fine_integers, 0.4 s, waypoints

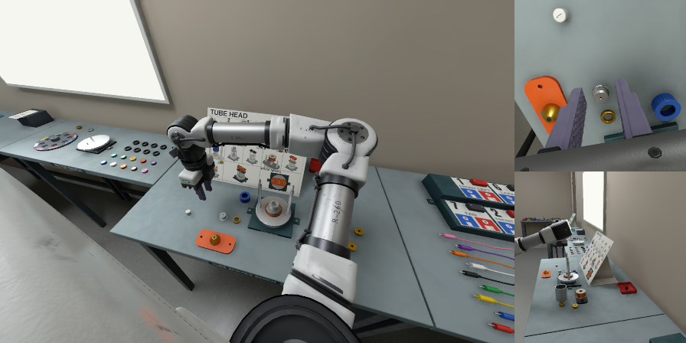R 490 368 110, 0 -1 -100, 98 20 0, 30. Base. Camera 243 40 546, 65 35 -68, 47 -88 0
48956,36751,11014,19735,24295,-106,3033,0,0,0

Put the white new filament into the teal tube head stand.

44170,43151,4580,19399,24654,-76,3033,-3,-5,0
